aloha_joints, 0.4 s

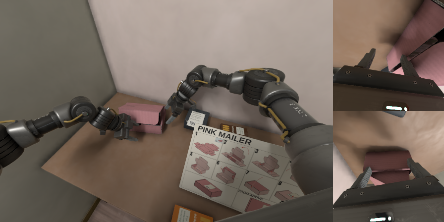R joints 82 26 -98 69 -53 13 54, 642 -138 83, 10 47 -88, -99 14 -3, 100. L joints 70 25 -84 91 -55 -11 41, 568 46 72, 18 -51 -84, 94 -17 30, 70. Torso joints 757. Base. Camera 127 -17 655, 68 -15 -72, -22 -98 0
[1.230, 0.443, -1.461, 1.584, -0.960, -0.196, 0.716, 0.64, 1.432, 0.450, -1.707, 1.212, -0.922, 0.235, 0.941, 0.91, 0.757, 0.000, 0.000, 0.000]

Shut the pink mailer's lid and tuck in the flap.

[1.238, 0.446, -1.472, 1.555, -0.958, -0.140, 0.645, 0.64, 1.436, 0.393, -1.735, 1.083, -0.976, 0.351, 0.917, 0.91, 0.757, 0.000, 0.000, 0.000]
